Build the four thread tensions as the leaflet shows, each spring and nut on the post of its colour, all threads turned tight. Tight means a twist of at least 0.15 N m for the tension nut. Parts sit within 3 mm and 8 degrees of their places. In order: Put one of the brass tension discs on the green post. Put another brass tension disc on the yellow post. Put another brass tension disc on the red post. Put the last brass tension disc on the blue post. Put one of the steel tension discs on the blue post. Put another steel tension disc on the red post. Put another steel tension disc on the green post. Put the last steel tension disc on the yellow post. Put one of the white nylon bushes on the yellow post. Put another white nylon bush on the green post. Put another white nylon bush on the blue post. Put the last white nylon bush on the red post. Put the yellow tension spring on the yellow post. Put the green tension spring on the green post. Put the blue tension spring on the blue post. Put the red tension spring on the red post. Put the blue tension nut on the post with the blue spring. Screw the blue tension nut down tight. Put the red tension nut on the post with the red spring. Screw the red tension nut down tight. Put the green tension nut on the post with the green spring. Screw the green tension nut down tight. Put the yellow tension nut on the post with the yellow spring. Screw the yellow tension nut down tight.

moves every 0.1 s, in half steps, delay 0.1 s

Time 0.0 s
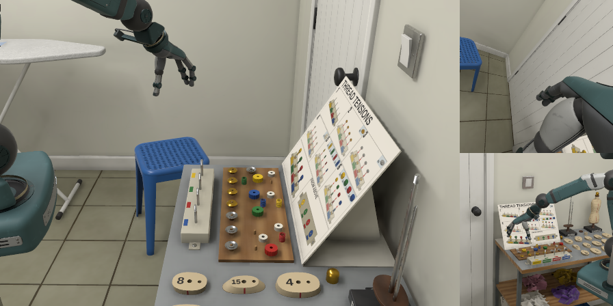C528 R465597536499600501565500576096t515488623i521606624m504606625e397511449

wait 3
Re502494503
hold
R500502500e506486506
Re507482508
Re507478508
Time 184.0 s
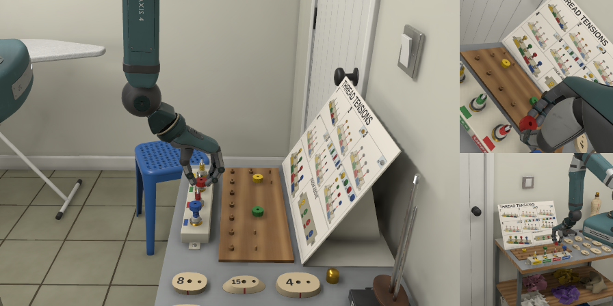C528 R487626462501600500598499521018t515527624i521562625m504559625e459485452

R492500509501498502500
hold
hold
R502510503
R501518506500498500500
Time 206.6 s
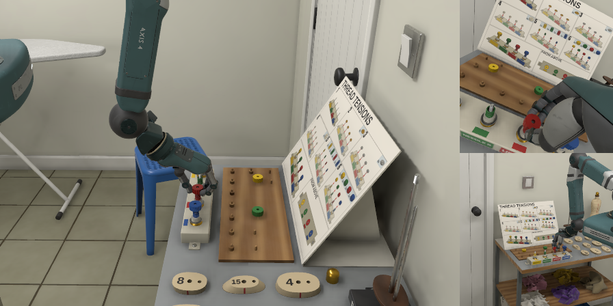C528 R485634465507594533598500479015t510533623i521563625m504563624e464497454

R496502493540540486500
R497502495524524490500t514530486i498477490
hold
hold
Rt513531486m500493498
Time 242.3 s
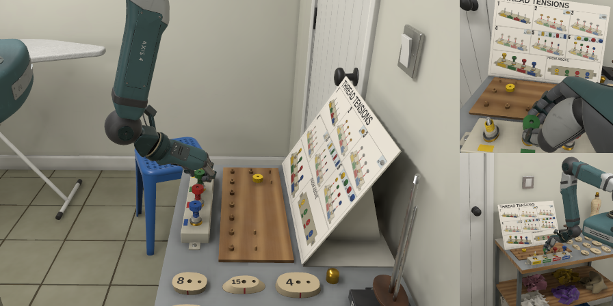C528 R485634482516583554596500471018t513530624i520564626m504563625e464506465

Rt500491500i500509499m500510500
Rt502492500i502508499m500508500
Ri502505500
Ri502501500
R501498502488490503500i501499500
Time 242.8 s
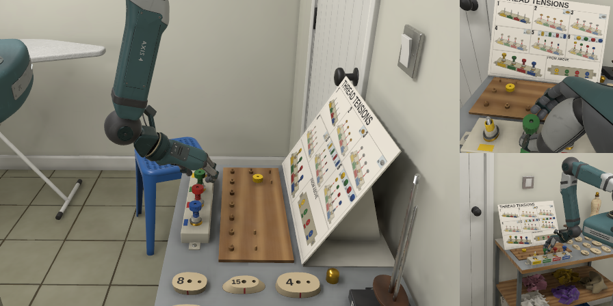C528 R485634482516583554596500471037t514521624i520574625m504573625e464506465

R503496505469474506500t501500501i501499500m500500501
R505496509453454507500
R505496509444440503500
R503496510442430496500
R501496509444426491500
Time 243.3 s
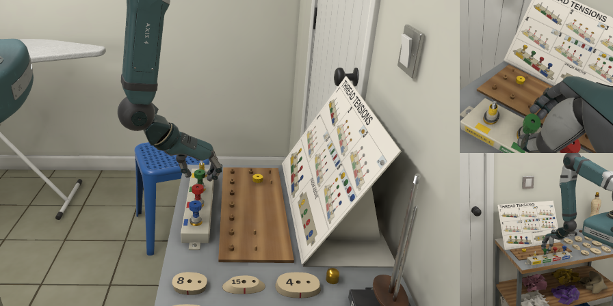C528 R485634482501596528600499502038t515521625i521573625m504573626e461497465

R496498509449424484500
R493500508452424477500
R492502507454424469500
R491504505456426461500
R490504503463436457500
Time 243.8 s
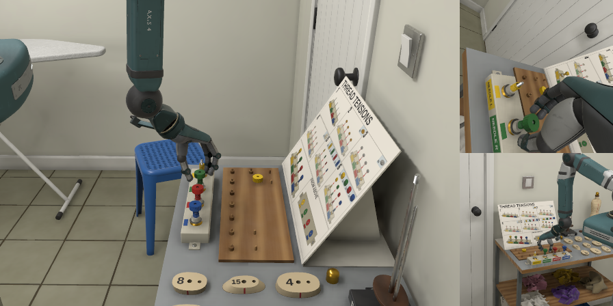C528 R485634482516597483575499567037t515521625i521573625m504573626e458494469

R489504502471450459500
R493504500484470472500
hold
R500500500499498498500
hold
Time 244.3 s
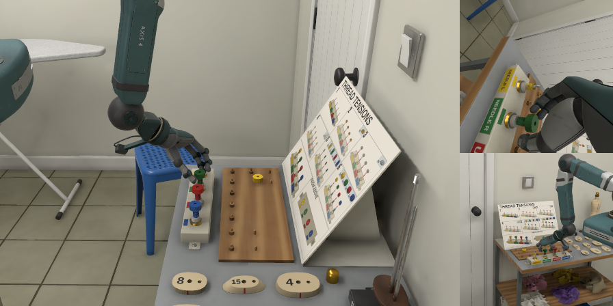C528 R484634482551582475544500590037t515521625i521573625m504573626e459501474

Rt500503500i500497500m500497500
Rt500513500i500488500m500487500
Ri500488500
Rt500512500i500488500m500488500
Rt501504498i500497498m500500498
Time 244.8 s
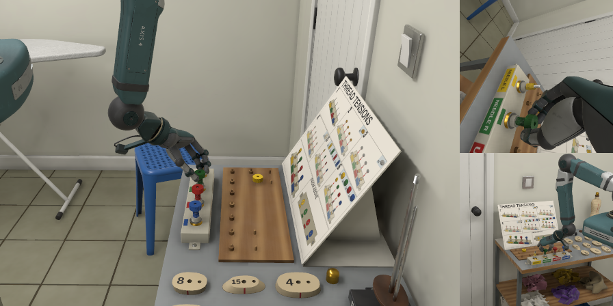C528 R484634482551582475544500590020t515530625i521565626m504563626e459501474

Rt502517493i499489495m501497496
Rt503528487i499482492m501493495
R502498499506510510500t504530487i499480492m501491496
R504496500513524522500t504529487i499480492
R506494499524540533500t505531486i498478491m500489496
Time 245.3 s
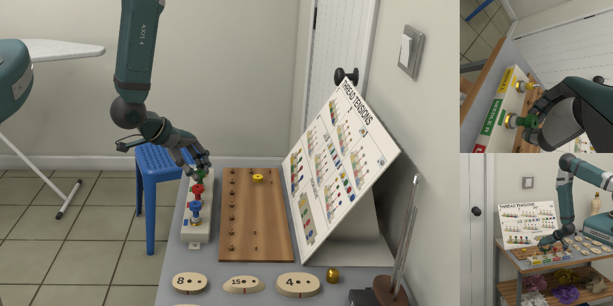C528 R485634482545586475549500587017t514531624i522564625m505563624e459500473

R508494498530554540500i498478492
R510494497534560538500t507532486
R510496494537564532500
R508498491538564526500
R506496490540566521500
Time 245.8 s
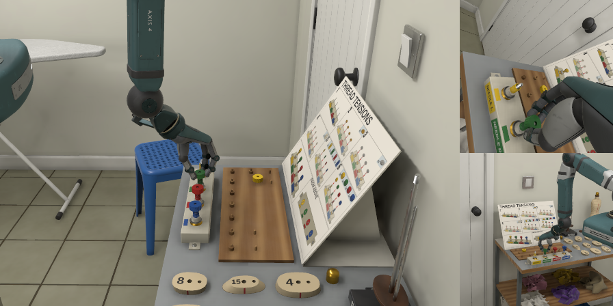C528 R485634483506599492585500552015t511532623i522561625m504563625e458493469

R505498488543566514500t511531487i498481492
R504500486545564511500
R501500486547562505500t514531486
R499500487551560500500
R497502488551554496500
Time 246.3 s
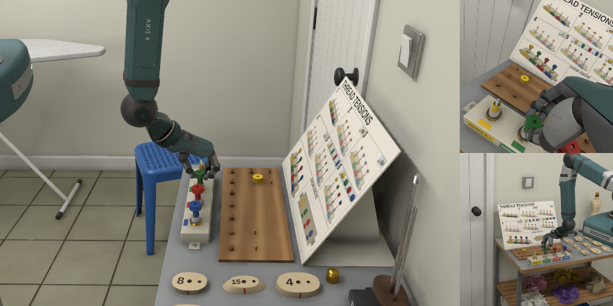C528 R485634483502595532600500497014t509533623i524561625m504564625e461496466

R497502488544542493500t515530486i496481491m501487495
R498502489528526493500
hold
R501500495503504498500t515530486i495479490
hold
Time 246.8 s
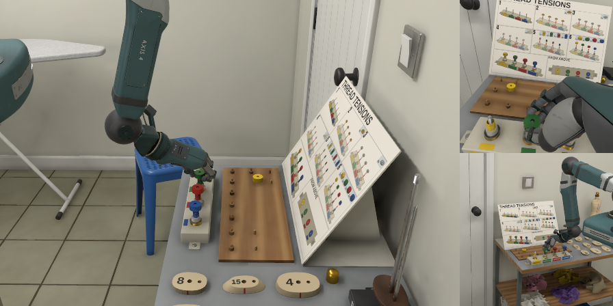C528 R485634482516583553596500472016t511533623i524563625m504563624e464505465

R501500497502502499500t514531486m500489496
hold
R501500497t510521492i501485495m500493498
Rt502505499i501496499m500498500
Rt500498500i500501500m501501500
Rt500497500i499503500m501503500
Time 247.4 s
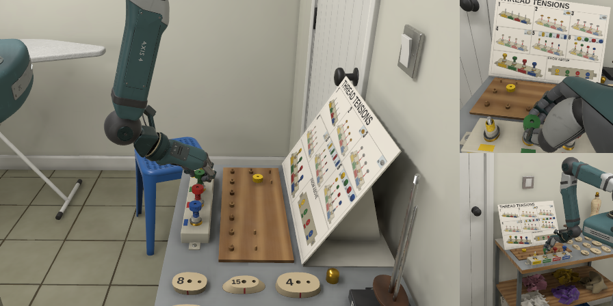C528 R485634482517583554596499471017t511532623i519564625m504563625e464506465

Rt501493500i499506500m500507500
Rt503492501i501507500m500509500
Rt503494501i502504500m500505500
Rt503498501i502501500m500501501
R500496500m500499500
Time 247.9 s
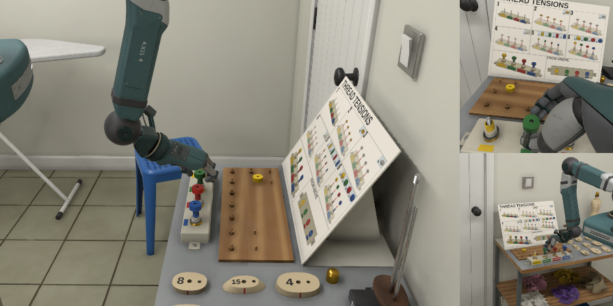C528 R485634482517583554596500471034t513523624i520572626m504572625e464506465

R500482500m500499500
R504472502498498501500
R520476511490490499500
R537486520481482499500
R546496524477478500500
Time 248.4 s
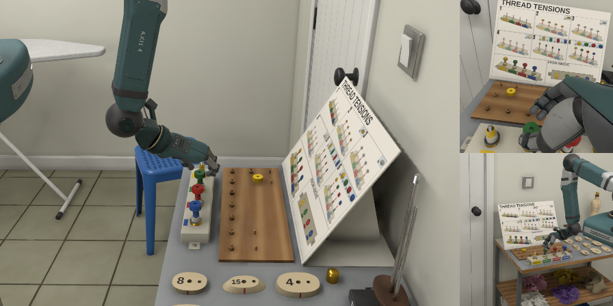C528 R487629483515584552596498474033t515523625i521571626m504571625e463500465

R549502525477476500500
R550506526477476500500
R549508525477476500500
R549510525477474500500
R549510525477474500500
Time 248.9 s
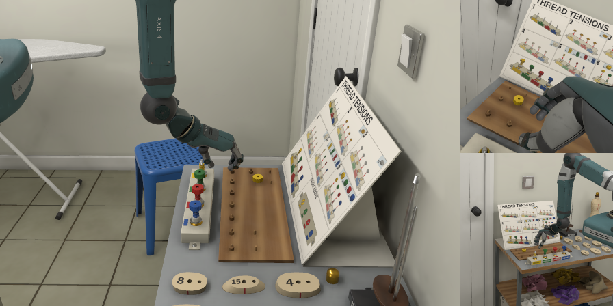C528 R499631489506594534600495496033t515523625i521571626m504571625e461496466

R547512526478474499500
R548512527478474499500
R549512525478474499500
R548514523478474499500
R546516524480474498500
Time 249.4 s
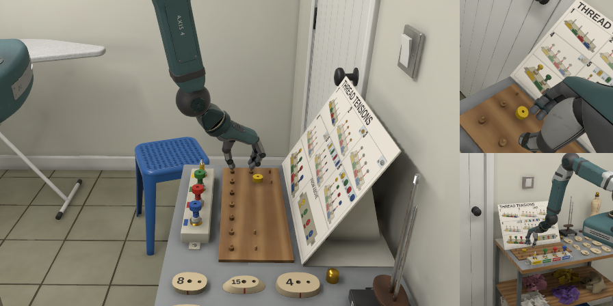C528 R512634495501599514598496521033t515523625i521571626m504571625e461500468

R541514523483476498500
R531512517487482498500
R518510511493490500500
hold
hold
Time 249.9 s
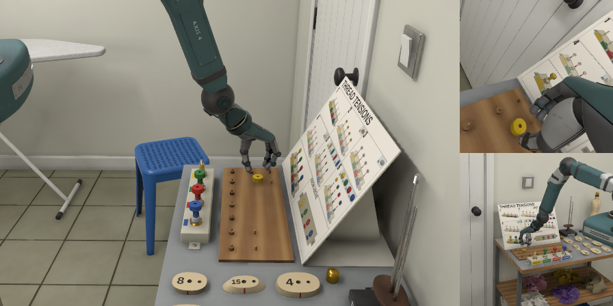C528 R522638499500600500592500539033t515523625i521571626m504571625e462506470

R500500500
hold
R500504500
R499518503500498500500
R499530505
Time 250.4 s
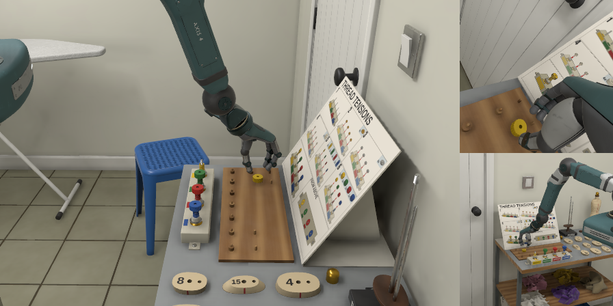C528 R522639500500600500592500540033t515523625i521571626m504571625e462506470

R500534504
R501532502
R500522500
R499510498
R500502500
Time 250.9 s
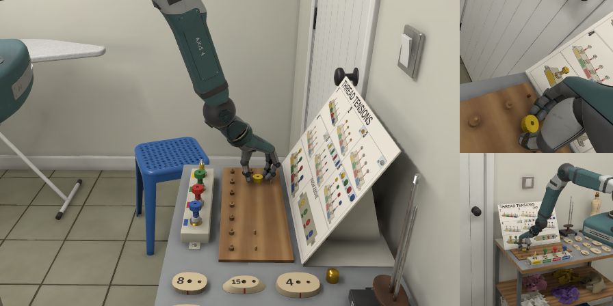C528 R522647500500600500592500540033t515523625i521571626m504571625e464514471

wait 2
Rt500503500i500497500m500498500
Rt500506500i500495500m500495500
Ri500494500
Rt500506500i500494500m500495500
Rt500505500i500494500m500495500
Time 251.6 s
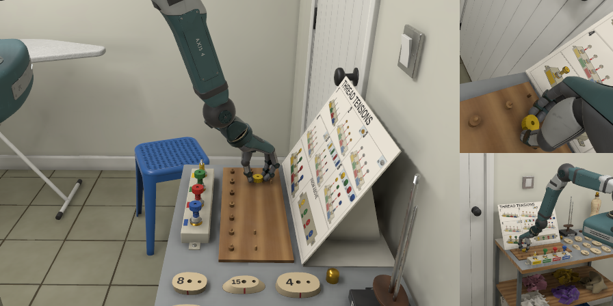C528 R522647500500600500592500540023t515528625i521566626m504566625e464514471

Rt501500500i500499500m500495500
Rm500495500
Rt500503499i500496499m499500500
Rt500509498i500494499
Rm500501499
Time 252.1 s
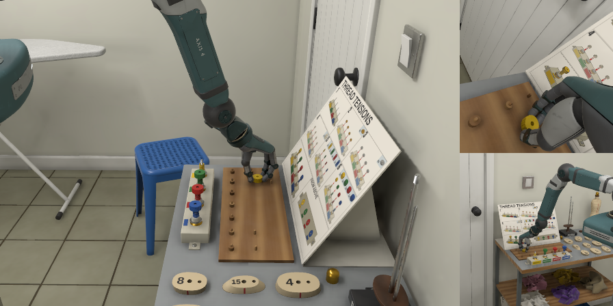C528 R522647500500600500592500540020t515528625i521564626m504562625e464514471

Rm501499500
R500492500t501506499
R500480500i500494498
R483464498500498500500m500499499
R460452498
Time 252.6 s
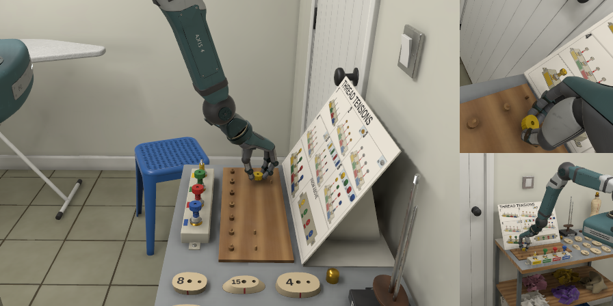C528 R522644500500600500592500540019t514529625i521564626m504562626e463512471

R440450496500496500500t502508498
R424454496500494500500
R416460495500492500500t503509498i499494499m500499500
R415462496498492501500
R415466496499492503500i499493498m500498499
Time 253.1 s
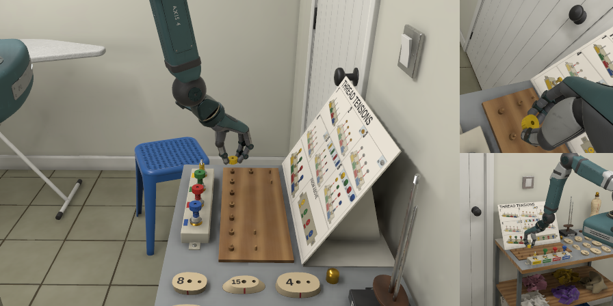C528 R503632499501600500589499545019t515530625i521564626m504563625e458496472

R417470497499492503500
R436480498501494502500
R458492499500496500500
R478498501
R492500502
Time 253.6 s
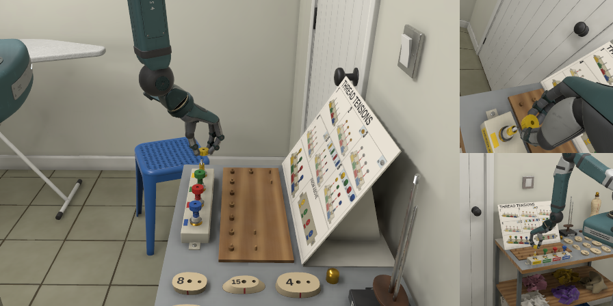C528 R486626498501600500587499550018t515530625i521564626m504562625e452486474

hold
hold
R498510504
R496518505500498500500
R498518504
R499514503
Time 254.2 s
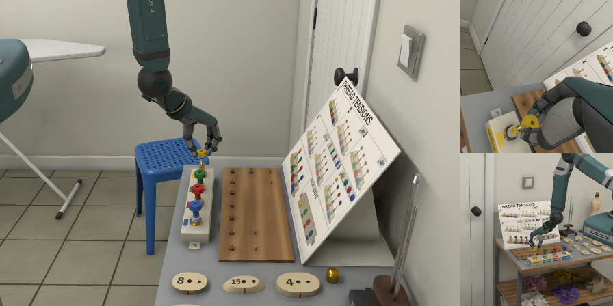C528 R485628499500600500586500551018t515530625i521564626m504562625e452488475

R500512500
R500508500
R500504500
hold
hold
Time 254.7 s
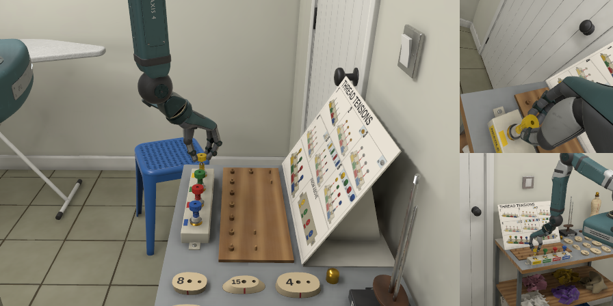C528 R485631499500600500586500551018t515530625i521564626m504562625e453491476

R500504500
R500508500t500508498m500499500
R500508500
R500506500
hold
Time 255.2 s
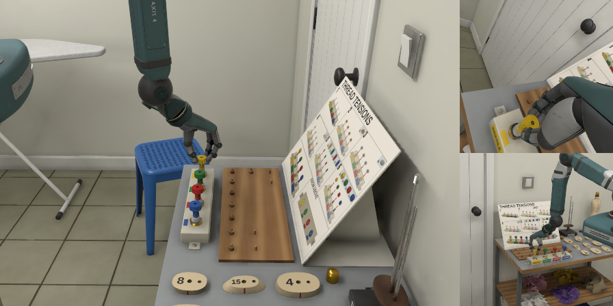C528 R485632499500600500586500551018t514530625i521564626m504562625e453492476

hold
Rt501504499i500497499m500499500
Rt501500500i500499500m500499500
Rt500498500i500502500m500502500
Rt500496500i500504500m500505500
Rt500490500i500510500m500512500
Rt501490500i500510500
Rt501494500i500506500
Ri500501499
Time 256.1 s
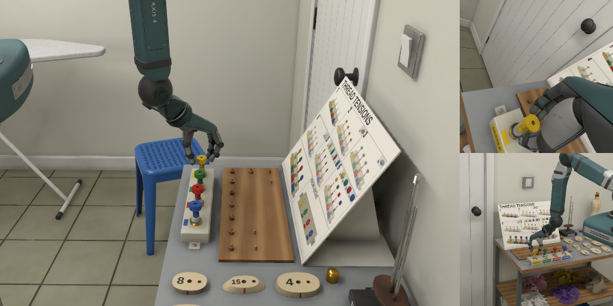C528 R485632499500600500586500551037t515521625i521573626m504572625e454492476

hold
hold
R510502494500502500500
R530504485500506500500
R535506489500506500500
R520504507
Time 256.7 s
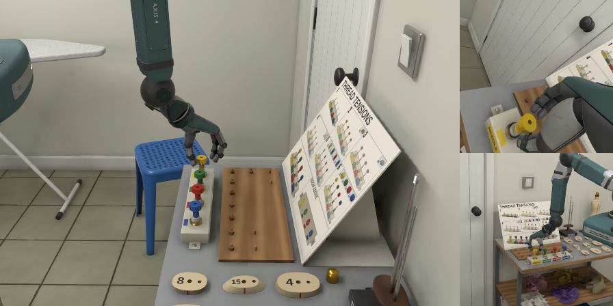C528 R488633498500600500587500549041t515519625i521574625m504574625e455493475

R506500518500498500500
R496498514500496500500
R493500508
R491500508500498500500t505504499
R493500511500498500500t506505499
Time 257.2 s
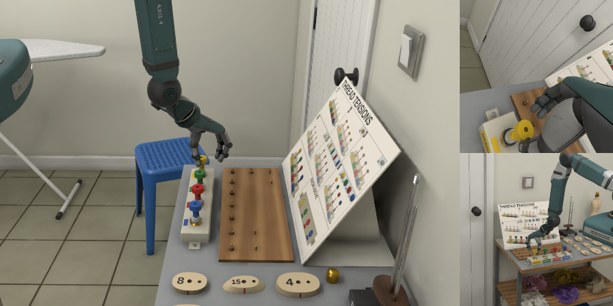C528 R490633500500600500587500550043t511516625i521574625m504574625e455494476

R495500512500498500500t507505499
R498498513500498500500t507507499
R501498513t506508499
R504498514502498499500t505509499
R505498513t503510499
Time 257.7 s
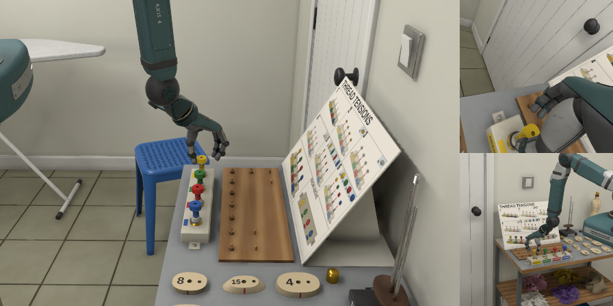C528 R488633503499600500586501552044t517515624i521574625m504574625e454494477

R507500512500498500500t500510500
R508500509
R509500508t496507500
R511500507t495505499
R510500506t494504499
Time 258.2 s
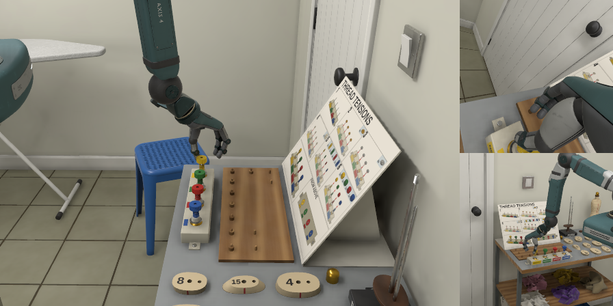C528 R489633506499600500585501553038t521522625i521574625m504574625e453494478

R511498503t493503499
R512500500t493500500
R512500497t492499500
R511500496500502500500t491497500
R510500494t491495500
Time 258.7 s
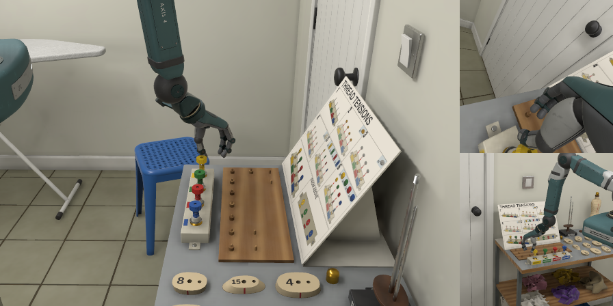C528 R493633506500600500585500552033t518526624i521574625m504574625e454495478

R507502492500502500500t493493500
R503502489t495491500
R502502487500502500500t497490501
R499502487t498489501
R497502488500502500500t500489501
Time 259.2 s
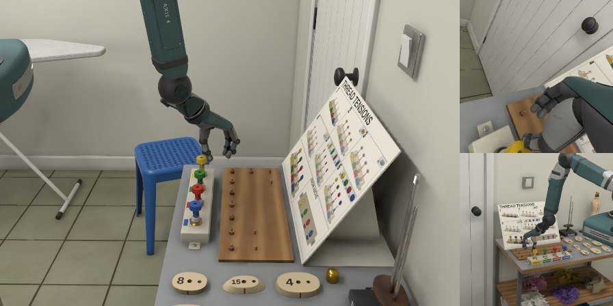C528 R495633505500600500586500550035t511525623i521574625m504574625e455495476

R496502486500502500500t501489501
R494502485500502500500t503489501
R491502484500502500500t504489501
R489502485t505489501
R488502488t507490501
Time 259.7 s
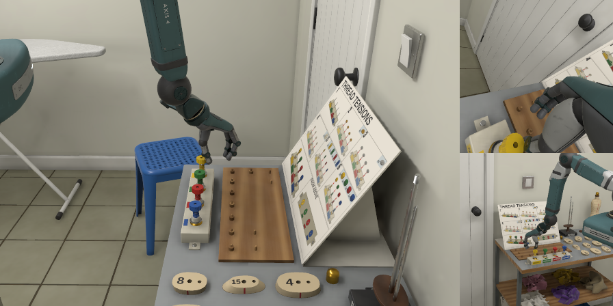C528 R495633502500600500587500549039t510520624i521574625m504574625e455494475

R488502491t507493501
R487502494t509495501
R488500495t509498501
R489500497t509501501
R488500500t508504500
